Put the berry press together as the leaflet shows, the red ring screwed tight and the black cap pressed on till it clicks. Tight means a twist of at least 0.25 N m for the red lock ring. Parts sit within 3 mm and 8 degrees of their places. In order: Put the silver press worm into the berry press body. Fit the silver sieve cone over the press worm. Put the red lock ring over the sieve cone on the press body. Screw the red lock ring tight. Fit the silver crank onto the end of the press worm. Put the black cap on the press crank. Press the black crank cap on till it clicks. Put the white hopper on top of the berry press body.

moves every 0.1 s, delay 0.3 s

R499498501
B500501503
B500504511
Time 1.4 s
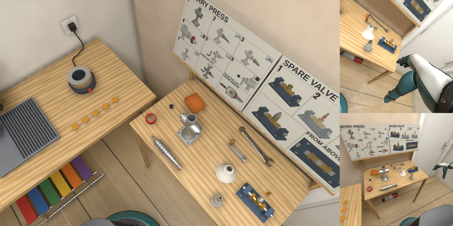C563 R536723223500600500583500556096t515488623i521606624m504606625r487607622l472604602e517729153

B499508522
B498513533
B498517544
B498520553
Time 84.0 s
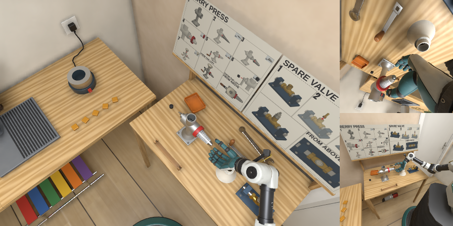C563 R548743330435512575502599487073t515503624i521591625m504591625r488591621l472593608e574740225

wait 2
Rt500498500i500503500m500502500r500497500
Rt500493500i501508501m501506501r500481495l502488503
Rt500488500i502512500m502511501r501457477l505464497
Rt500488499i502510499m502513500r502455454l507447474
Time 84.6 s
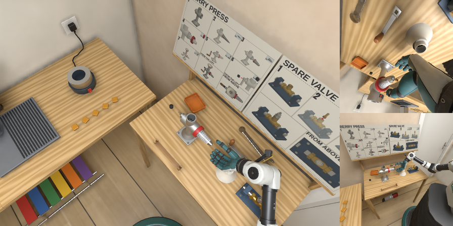C563 R549743330434512575503599486073t515503624i521591625m504591625r488591621l472593608e576739224

Rt500492498i501506498r502473454l504463454
Rr501492475l501485459
Rt500499500l500501478
Rr501500498l501500495
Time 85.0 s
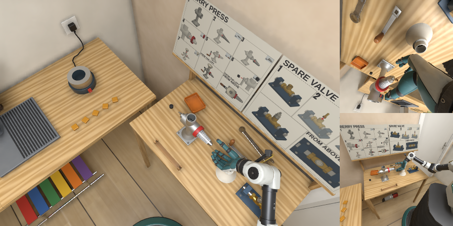C563 R549743330435512575503599486096t515491624i523603625m506602626r489547596l477553603e576739224

R495496499500500503500t500512502i501494500m500492500r500501495l501501497
R484488499502500511500t500514501i501490500m500488500
R471479499504500520500t500513501m500488500
R460470499505500529500i500491499m500488500
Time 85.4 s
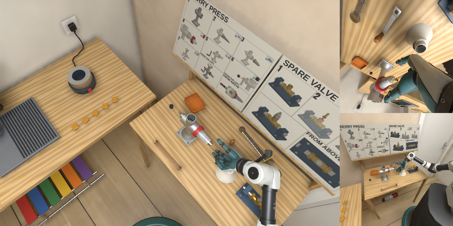C563 R549743330434512575503599486096t515488623i523602626m506606625r490540570l479538561e576739224

R455464498506500535500i500489500m500488500
R459460497505501539500t500502498i500489500m500488500
R469459496504501540500t500508499i500495500m500490500
R479459494502501541500t500510500i500495500m500495500
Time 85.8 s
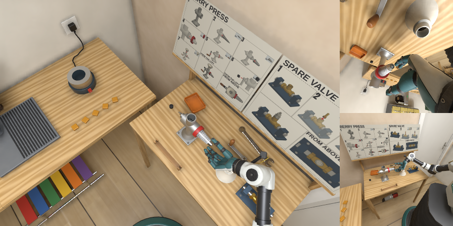C563 R539735330434492575478597491072t515504626i524590626m506591625r490540566l479539560e572742223

R488462494500502542500t500501500i500499500m500499500
R496466494499502542500t500509500i499493500m500494499r500500499l500500499
R503471494497502541500t500504500i500498500m500498500r501500500l500499500
R510476494495502541500t500504500l500500501
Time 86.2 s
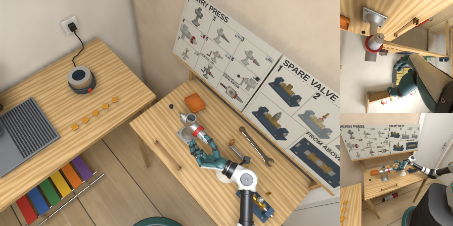C563 R526718329451455574429571496054t515510624i524580625m506578625r490540566l479539560e561750222

R515482494493502541500t500501500m500502500l500500501
R519490494492502540500r499500500
R522496494490501540500
R523503494488501540500
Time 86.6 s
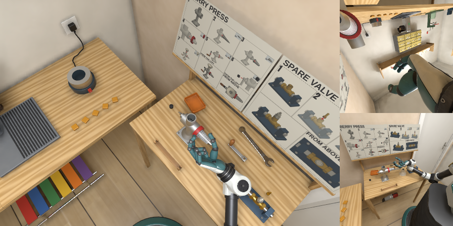C563 R529705327485439578402519496045t515516625i524576626m506576625r491540566l479539560e549757218

R523509494486501540500
R521516492485500539500
R520521490483500537500
R518525487480500536500
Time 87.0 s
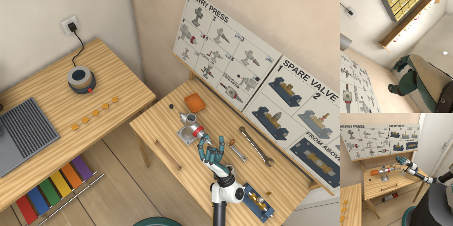C563 R539704325518453586407462499045t515516625i524577626m506577625r490540566l478539560e539761211

R516526483478501533500
R515524481477503528500
R515522479476505524500
R519520481476509520500
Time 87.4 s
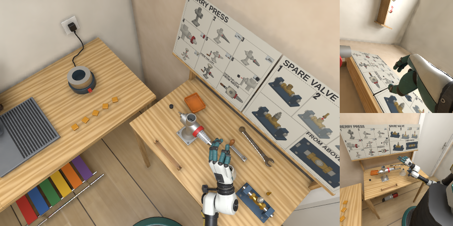C563 R549714321534491594440421514045t515516625i524577626m506577625r490540566l478539560e531763201

R525518484477513516500
R532517487477517515500
R542518494477523516500
R550520502478528517500
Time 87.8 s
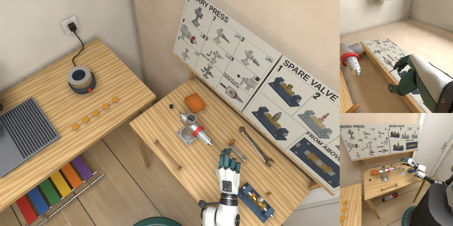C563 R556725313535533588472414544045t515516625i524577626m506577625r490540566l478539560e534761190

R550524511480529519500
R547527518482529522500
R537526524483528525500
R525524528483526527500
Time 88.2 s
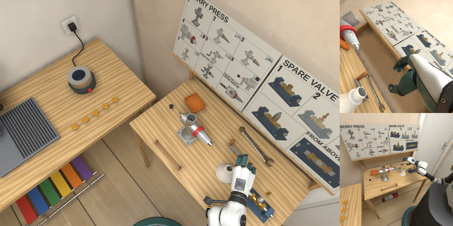C563 R573735309544567560509430571045t515516625i524577626m506577625r490540566l478539560e543760195

R509518530483521528500
R498512529484517528500
R492504524487512523500
R491500516490508516500
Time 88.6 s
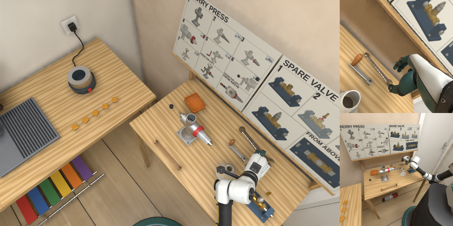C563 R588748317531592525557461573045t515516625i524577626m506577625r490540566l478539560e546757221

R494498508495504508500
hold
R499498499500500500500
hold
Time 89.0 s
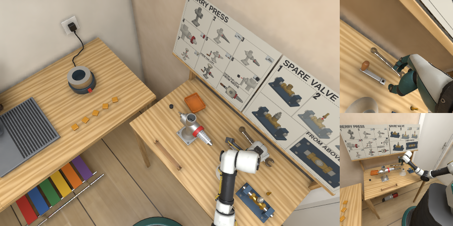C563 R585752326501600503577497564045t515516625i524577626m506577625r490540566l478539560e545748244

hold
R499505499
R500516499
R500525499
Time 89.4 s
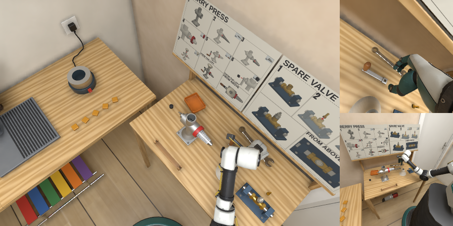C563 R585752327499600502577500563045t515516625i524577626m506577625r490540566l478539560e545747246

R501530498
R500529498
R500526499
R499521500
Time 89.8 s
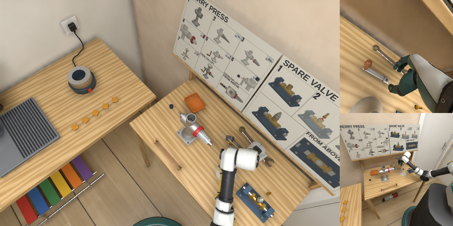C563 R585759327499600501577500563045t515516625i524577626m506577625r490540566l478539560e544748243

R499517499
R499510499
hold
hold
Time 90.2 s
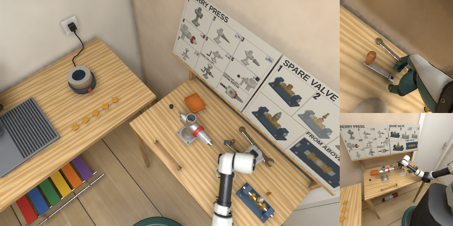C563 R586770327499600501577500563045t515516625i524577626m506577625r490540566l478539560e543751239

R499498499
hold
Rt500505500i500495500m500495500
hold
Rt500505500i500494500m500495500
Rt500505500i500494500m500495500
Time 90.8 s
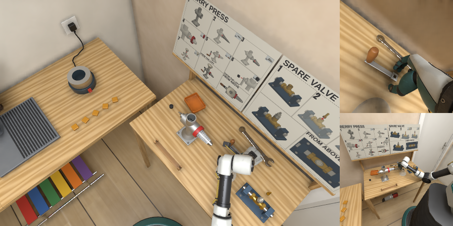C563 R586773327499600502577500563045t515516625i524577626m506577625r490540566l478539560e543752238

Ri500494500m500496500
Rt499505500i500494500m500495500
Rt499505500i500494500m500496500
Rt500505500i500494500m500496500
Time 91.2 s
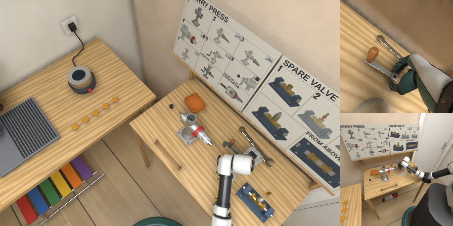C563 R586773327499600502577500563033t516522625i524570626m506570625r490540566l478539560e543752238

Rt500505500i500494500m500495500
Rt500500499i500499499
R499495499m500495500
R498483496498501498500t501510498i499493498m500498499l501500499
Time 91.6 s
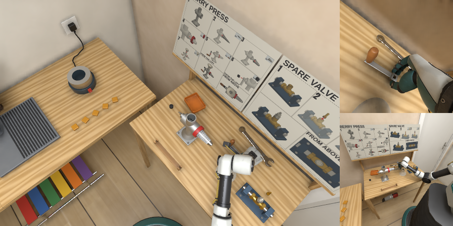C563 R586773327499600502577500563021t515528625i524563626m506565625r490540566l478539560e543752238

R497469491496501495500t502524493i498487497m500493496r500500497l501500497
R494460484493501491500t504535486i497482494m499487493
R492456477490502487500t504536484i496480492m499485492r500500497l501500497
R491454475488503485500t505535485m499485493r500500497l501500497
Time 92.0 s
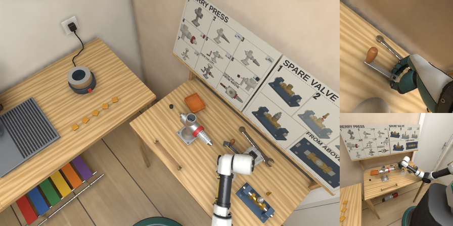C563 R586771326500600501578500563019t515527624i524561625m506561625r490540566l479539560e543752239

R492454476488503485500
R493452478488503485500r500500497l500500498
R495452479489504484500r500501497l500500498
R497449482490506484500
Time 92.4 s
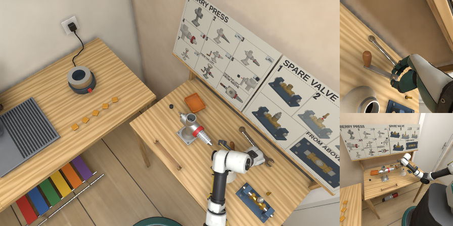C563 R584754317516598488579495561016t514530624i523561626m505561624r490540562l479539556e537750244

R499448485491506484500i497479492r500501498l500501498
R500446489491506484500
R501446491491507484500
R501446494492507484500i498479491m500486494r500501499l500501499
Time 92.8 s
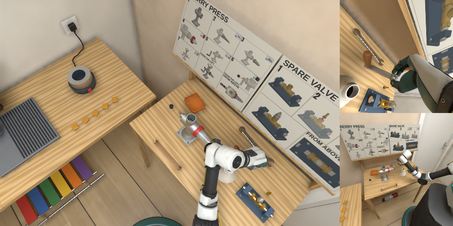C563 R583735309535589472581486558016t514530624i523561626m505561624r490541559l479539553e529746252

R501449495493506485500
R500458496494505488500
R500469496496504491500i494482492m500485493r500501499l500501499
R500482497498502495500t502527488i496493497m501475488
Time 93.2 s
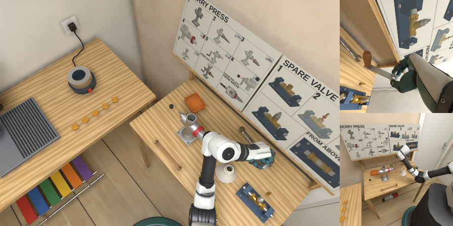C563 R584713305551575458581474552016t514530624i524560626m505561624r490541557l478540552e527739261

Rt501524489m501473486
hold
Rt499523489i497489495
Rt498523489m503477489
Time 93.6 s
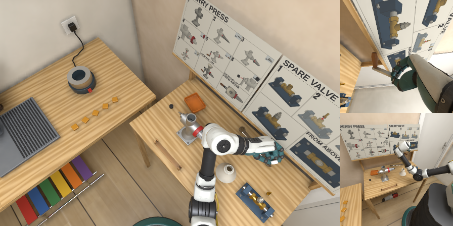C563 R585699303557565451580467550004t517539622i524550623m502566627r490542556l478542551e527734266

R492500494
R482503486t498524489i498490495m501475487
R477509483501496502500
R479514486502491505500t502523490i499493496m499473486
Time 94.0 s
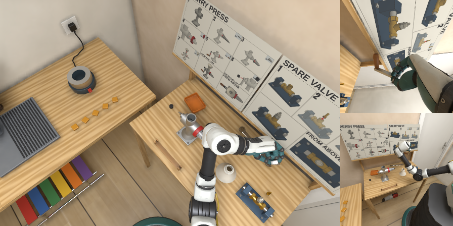C563 R585699303558565450580467550005t517539622i523551624m504566627r490542556l478542551e527734266

R486517495502488508500t501524490m502473486
R493518503502486510500
R498518508502485511500
R499518509503484511500t500527488i498495498m498475487
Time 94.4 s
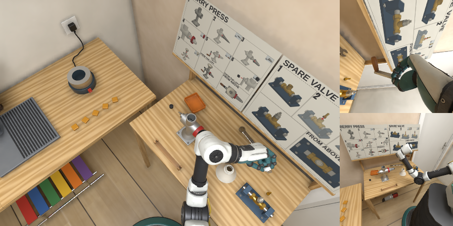C563 R578703298558568455578469554003t515538623i522546621m501565626r490542556l478542551e519739261

R498517510504484511500
R497518510504485511500
R497518510504485511500
R497519511504485511500
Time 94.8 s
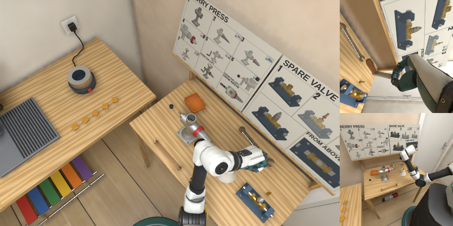C563 R577712301555577469569478569004t514535624i521544620m508565626r490542556l478542551e518742258

R497519512504485511500t502528488i500495497m499474486
R496520513504485512500
R497520514504485512500
R497520514504486512500
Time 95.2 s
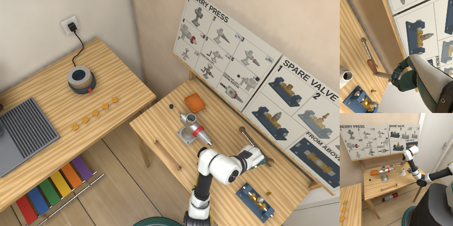C563 R576721307547587485555484582004t514535624i521544621m506565626r490542556l478542551e523746254

R498520514504486513500
R499521514504485513500
R500520514504485512500
R501520514504485513500
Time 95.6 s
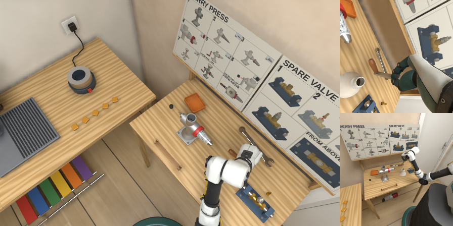C563 R574730313534594498539488591003t514536624i522543620m505565626r490542556l478542551e533749247

R502520514503485513500
R503520513503485513500
R503520514503485513500
R503520514503486513500
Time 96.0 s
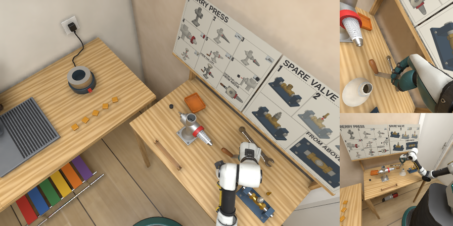C563 R574740320516598508521489597003t514536624i522543620m505565626r490542556l478542551e550750237

R505521512504487514500t501527488i498496498m500473485
R507522508505490515500
R509522503506494516500
R511523499507498518500
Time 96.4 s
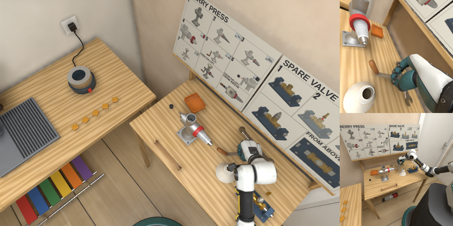C563 R575749326495599512502489599003t514536624i522543620m505565626r490542556l478542551e565745229

R512524496507500519500
R512524495507500519500
R510522496507501518500
R507519497507501517500
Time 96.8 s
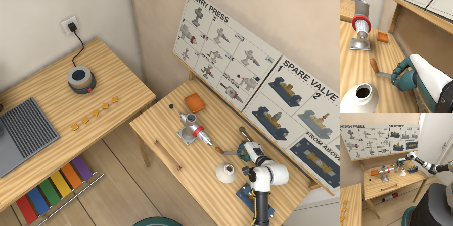C563 R577759328472594517495481598004t514536624i521544621m504564626r490542556l478542551e574741221

R505517497506501517500
R505517497506500517500
R504511498505500512500
R501504500
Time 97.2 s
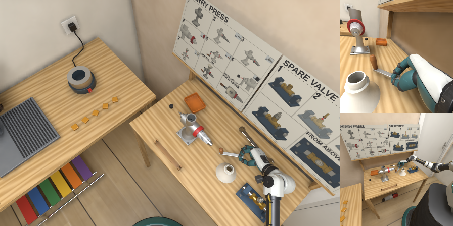C563 R580768327448582526502471596004t514535624i521544621m504564626r490542556l478542551e579738216

hold
Rt500527488i499495497m500473484
hold
Rt500520493i499496498m500480490
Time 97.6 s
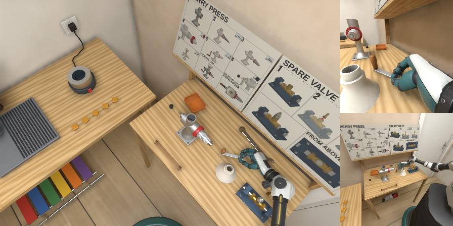C563 R582773326435570531507465594004t514535624i521544621m504564626r490542556l478542551e579737217

Rt500506498i500499500m498493498
Rt500499500i500502501m497501501
R498500499t500497500i500504501m498503500
R498500499500500500500t499494500i501506501m499505499
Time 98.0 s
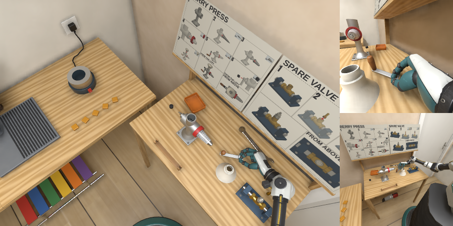C563 R582773327435570531507465594004t514535624i522543620m507564626r490542556l478542551e579737217

Rt500489500i502516502m501508498r500498503l500499501
Rt499487501i501519504r500498506l501498505
Rt499487501i501515503m502500500l501498504
Rt498488501i500508501m501495500l501499506
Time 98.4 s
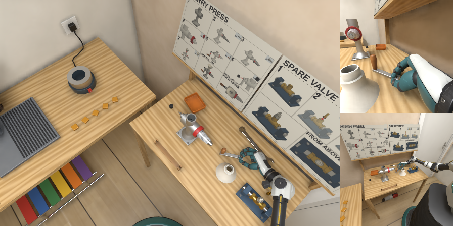C563 R582773327435570531507465594009t515534623i522547621m504568626r490542556l478542551e579737217

Rt497489501i500504500r500500502
R498497499t497490502r500500502l500500504
R498487498499500499500t496490502r500500502l500500502
R498479498497501497500t496483501i500509501m500508500r500500502
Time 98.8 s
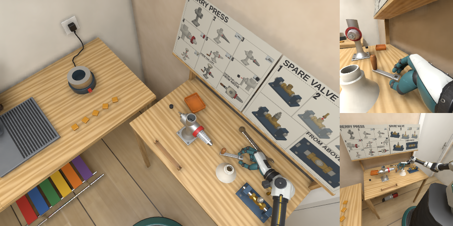C563 R582773327435569531508465593027t517527623i524566625m506571626r490540562l479539556e579737217

R497477500493504490500t499491500r500500502
R496480501488508483500t501500499
R495484502487509480500t502505500
R495486503486510480500t501505500
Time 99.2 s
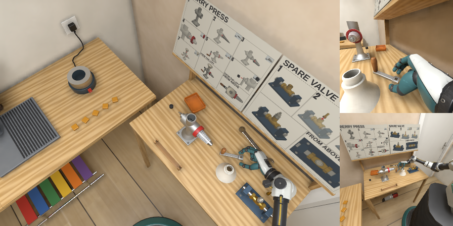C563 R582769326436571530508467594040t514515625i523570625m506571625r490540564l478539559e581736216

R497487503486510480500
R497487503486510480500
R497488503486510480500
R497489502487509481500
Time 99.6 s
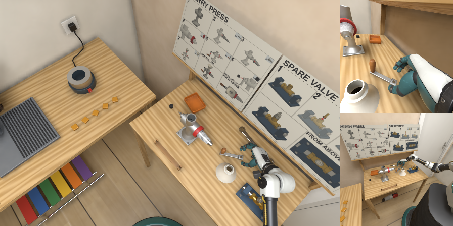C563 R582763327460589522512482598046t515515625i523577626m506577625r490540566l479539560e578739216

R497491501489507485500
R497493501491505488500
hold
hold
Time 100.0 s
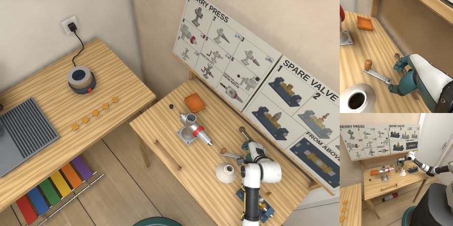C563 R582759327488599508524495597045t515517625i523577626m506577625r490540566l479539560e564746229

hold
hold
R498500499
R498510500500499500500
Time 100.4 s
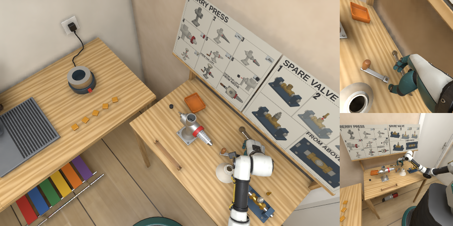C563 R582758328498600500528500596045t515517625i523577626m506577625r490540566l479539560e557747236

R498522500500497499500
R499527500500497499500
R499526500500497500500
R498521500
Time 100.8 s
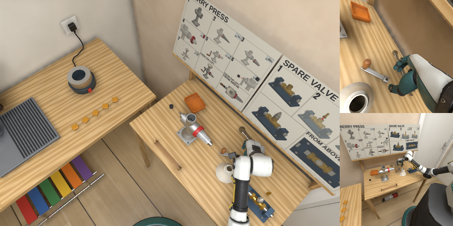C563 R582760328498600500527500596045t515517625i523577626m506577625r490540566l479539560e557747236

R498517500
R498509500
R499502499
hold
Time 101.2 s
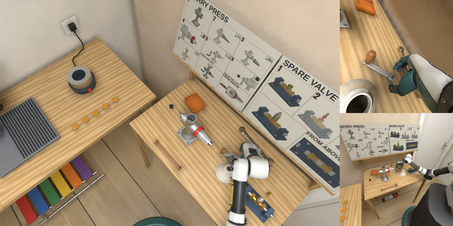C563 R582771328498600500523501597045t515517625i523577626m506577625r490540566l479539560e555749233

hold
hold
R499498499i501499499m501500500
hold
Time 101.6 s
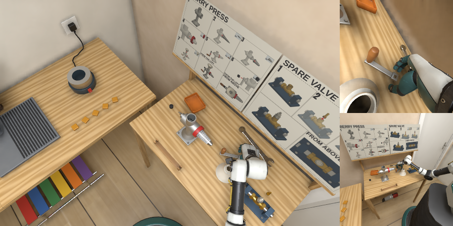C563 R582774328498600500523500597045t515517625i524576625m506577625r490540566l479539560e554750232

R499497500
Rt500505500i500496500m500495500
hold
R499498499t500505500i499496501m499495500
Rt500505500i500496500m500495500
Rt500504500i500495500m500495500
Rt500505500i500495500m500495500
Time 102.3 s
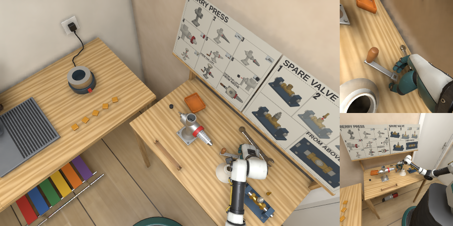C563 R582773328498600500523501597037t515521625i524573625m507573625r490540566l479539560e554750233

Rt500505500i500496500m500495500
Rt500505500i500495500m500495500
Rt500505500i500495500m500495500
Rt500505500i500495500m500498500
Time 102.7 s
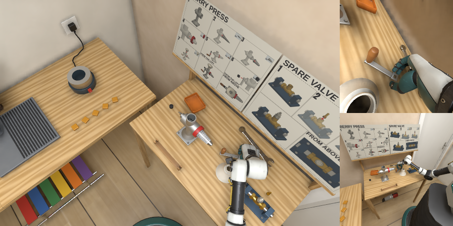C563 R582773328498600500523500597026t515526625i524567625m506566625r490540566l479539560e554750232

Rt500506498i499497499m500497499
Rt502519493i498492497m499491496r500500498l500500498
Rt503531487i497485494m499485493r500500497
Rt504534485i498483494m499483492l501500497
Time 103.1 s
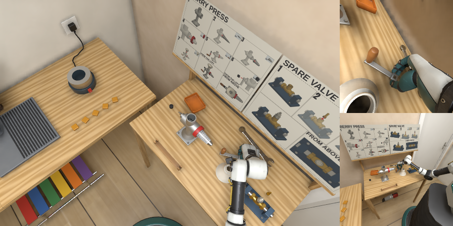C563 R582773328498600500523500597019t515529625i524563626m506563626r490540566l479539560e554750232

Rr500500497
Rr500500497l501501498
R499490499r500500497l500500498
R500475499501501500500i497483493r500500497l500500498
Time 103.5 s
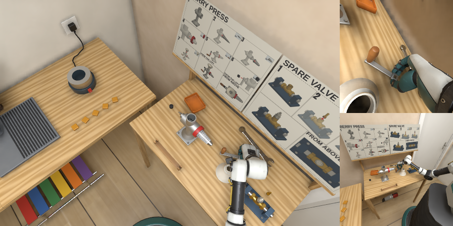C563 R582773328498600500523500597016t515532624i524563625m506562625r490540563l479539557e554750232

R499460496501503498500
R496450491500505495500r500501497l500501498
R493451485499507490500
R491456480499507486500
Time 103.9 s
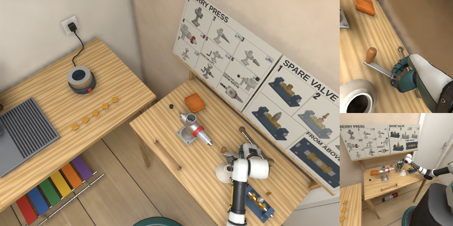C563 R582767328499600501524500597016t515532624i524562625m507562625r490540559l479540554e555749233

R491462477499507483500r499501499l500501498
R493465477498507482500
R496466479497507482500
R499466481496507482500r500502499
